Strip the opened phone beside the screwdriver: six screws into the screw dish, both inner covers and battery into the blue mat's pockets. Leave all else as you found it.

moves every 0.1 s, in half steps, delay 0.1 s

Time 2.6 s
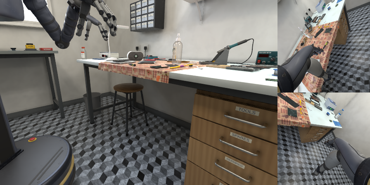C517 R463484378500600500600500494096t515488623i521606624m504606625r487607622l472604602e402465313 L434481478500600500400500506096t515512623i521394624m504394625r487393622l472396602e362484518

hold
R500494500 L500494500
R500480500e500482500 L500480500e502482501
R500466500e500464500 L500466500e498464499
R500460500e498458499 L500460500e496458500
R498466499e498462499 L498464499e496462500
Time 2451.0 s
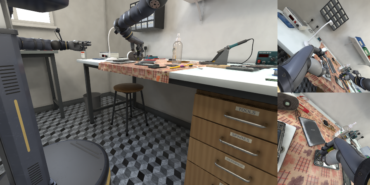C517 R497508496512599507583486553003t515538624i524558626m506553625r490543556l478542551e517445416 L403486529597500475475500403035t515478624i524428625m506428625r490460566l478461559e312483448

Rt502509497i498491497m500499500r500499501
hold
Rt502507498i498492497r500501499l500501499
Rt501506498
Rm500501500
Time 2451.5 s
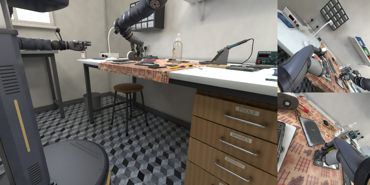C517 R497508496512599507583486553002t516538624i524558626m506553625r490542557l479541552e517445416 L403486529597500475475500403035t515478624i524428625m506428625r490460566l478461559e312483448

hold
hold
R500498500t502508497i498491497m500499500
R500494500t502510497
Rt502511497i498490497
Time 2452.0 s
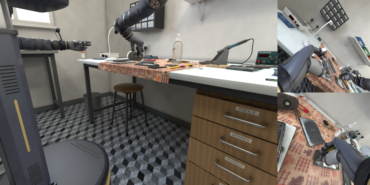C517 R497508496512599507583487553003t515538624i524558626m506553625r490543557l478542551e517445416 L403486529597500475475500403035t515478624i524428625m506428625r490460566l478461559e312483448

Rr500500499
Rt502509497i498491496
R500500500t502506498i498492497m501500500
R500504500t501504499i498493498
R500508500t501503499i498494498m500501500r500499501l500499501
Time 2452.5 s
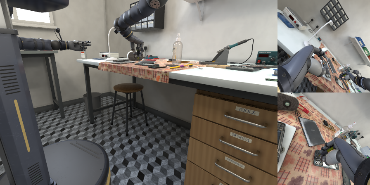C517 R497507496512599507583486553003t515538624i524558626m506553625r490543556l478542551e517445416 L403486529597500475475500403035t515478624i524428625m506428625r490460566l478461559e312483448

Rr500499502l501499502
Rt501502499i499495498r500499503l501499503
Rt501504499r500499503
Rt501507498i499493498m500499500
Rt502511496i498491497m500498499r499501499l500500499
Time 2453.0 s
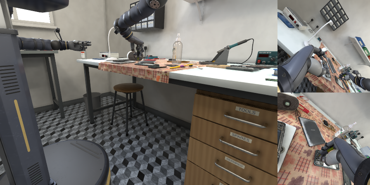C517 R497508497512599507583486553004t515537624i524558626m506553625r490542559l479541554e517445416 L403486529597500475475500403035t515478624i524428625m506428625r490460566l478461559e312483448

Rt502511496i498490497r499501498l500501498
Rt502510497r500501497
Rl500501498
Rt501509498i497491497m500499500r500501498
Rt501508498i497492497
Rt501506498m501500500
Rt502504499i499493498m500501501
Rt501503499i499494498r500499502l501499501
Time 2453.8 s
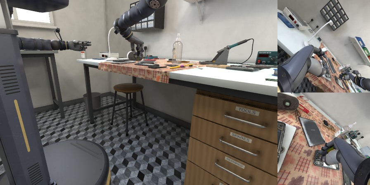C517 R497508497512599507583486553003t515538624i524558626m506553625r490543556l478542551e517445416 L403486529597500475475500403035t515478624i524428625m506428625r490460566l478461559e312483448

Rt501502499i499495498r500499503l501499502
Ri499496498m500501500r500499504l501499503
R501506498t500501500i499496499r500499503l500499503
Rt501504499i499494498r500499503l500499503
R499506497t501509498i498492498m500499500r500500501l500500501
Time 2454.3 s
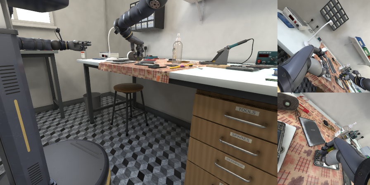C517 R497508497512599507583486553004t515537624i524558626m506553625r490542560l479540554e517445416 L403486529597500475475500403035t515478624i524428625m506428625r490460566l478461559e312483448

Rt502511496i498492497m500498499r500501498l500501498
Rt501509497l501501498
Rt501506498i498493498m501500500r500501497l501501498
Rt501505498
Rl500500499
Rt501505499
hold
Rt501507498
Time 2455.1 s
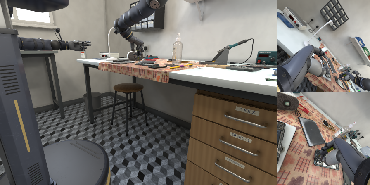C517 R497508496512599507583486553003t515537624i524558626m507553625r490543558l479541552e517445416 L403486529597500475475500403035t515478624i524428625m506428625r490460566l478461559e312483448

Rt501505499i498494498m500501501
Rt501504499r500499501l500500501
Rt501502499i499495498
Rm500502500r500499502l500499502
Rt500501500i499497499m500501500r500500501
Rt500501500i499500500m500500501r500500499l500500499
Rt500499500i499501500m500501500
Rt500498500i500502500m500503500
Rt500496500i500503500m500505500
Rt500494500i500505500m500510501r500500501l500500501
Rt500493500i499507499m500513500r500500502l501498503
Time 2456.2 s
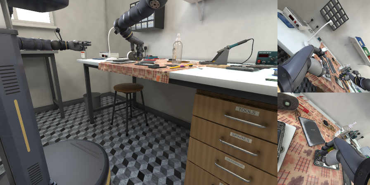C517 R497508496512599507583486553009t515535624i524561626m506556625r490541558l478541553e517445416 L403486529597500475475500403035t515478624i524428625m506428625r490460566l478461559e312483448

Ri500504499m500508500
Rm500503500r500498504l501498503
Ri500499500r500498504l500500502
R500506500499506502500l500500502e498498506
R500510500501522503500r500500502e488506518
